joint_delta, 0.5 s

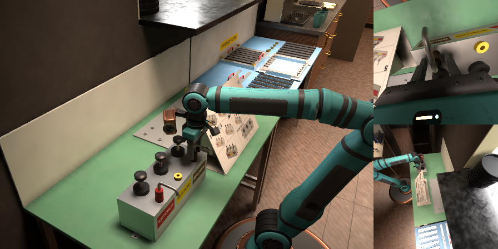R joints -16 -25 121 0 84 14, 387 91 961, 0 0 -100, -3 100 0, 44. Base. Camera -27 892 1666, 41 -73 -54, -86 -51 3

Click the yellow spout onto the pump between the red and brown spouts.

R512511440499542480500 B500500500
